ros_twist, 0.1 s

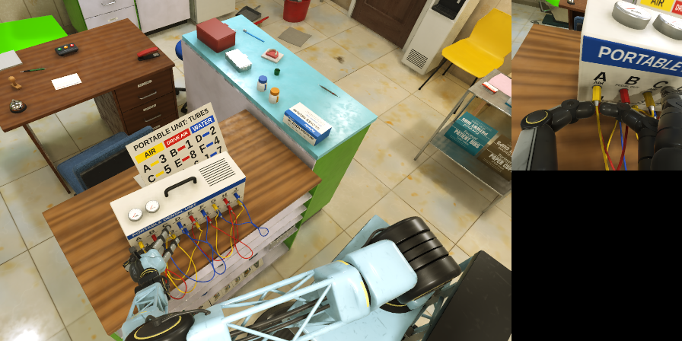R 703 321 108, 75 -28 -60, -22 -96 17, 6, tips 0 -15 155, 30 112 167, 0 14 159, -30 119 162. Base. Camera 146 449 1303, 37 -47 -80, -70 -71 9

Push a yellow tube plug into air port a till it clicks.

twist: {linear: {x: 0.000, y: 0.000, z: 0.000}, angular: {x: 0.00, y: 0.00, z: 0.00}}
gripper: {position: 0.024}
thumb: {thumb_x: 0.000, thumb_y: -0.016, thumb_z: -0.001}
index: {index_x: 0.000, index_y: 0.029, index_z: -0.033}
middle: {middle_x: 0.000, middle_y: 0.000, middle_z: 0.000}
ring: {ring_x: 0.000, ring_y: 0.000, ring_z: 0.000}
cmd_vel: {linear: {x: 0.000, y: 0.000}, angular: {z: 0.00}}
